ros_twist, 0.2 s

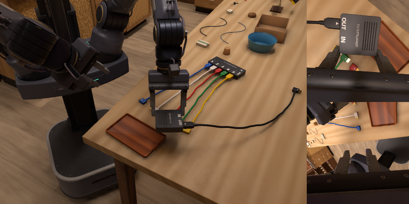R 503 21 217, -34 57 -75, 14 -76 -64, 34. L 589 185 96, 32 -15 -94, -41 -91 1, 74. Camera 1076 -88 616, -68 32 -66, 43 90 -1

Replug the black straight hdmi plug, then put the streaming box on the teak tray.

right_twist: {linear: {x: 0.055, y: 0.038, z: -0.086}, angular: {x: 0.60, y: 0.19, z: 0.16}}
right_gripper: {position: 0.034}
left_twist: {linear: {x: -0.117, y: -0.022, z: 0.012}, angular: {x: -0.01, y: -0.03, z: -0.70}}
left_gripper: {position: 0.055}
